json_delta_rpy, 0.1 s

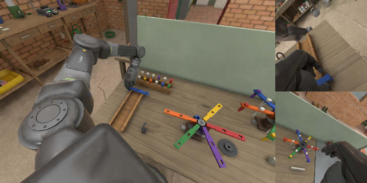R 415 -285 510, 0 0 -100, 100 0 0, 96, tips 15 -12 123, 21 106 124, 4 106 125, -13 107 122, -28 104 102. L 379 467 54, 0 0 -100, 93 36 0, 14, tips 15 -26 124, 15 -68 125, 7 -43 74, -10 -40 66, -21 -39 59. Base. Head 45 48. Camera 58 56 588, 45 47 -75, 71 -71 -2

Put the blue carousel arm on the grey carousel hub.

{"left": {"position": {"x": 0.1, "y": -0.2, "z": -4.1}, "grip": 0.12, "thumb": {"thumb_x": 0.1, "thumb_y": -2.4, "thumb_z": 0.0}, "index": {"index_x": -0.2, "index_y": 2.5, "index_z": 0.0}}}
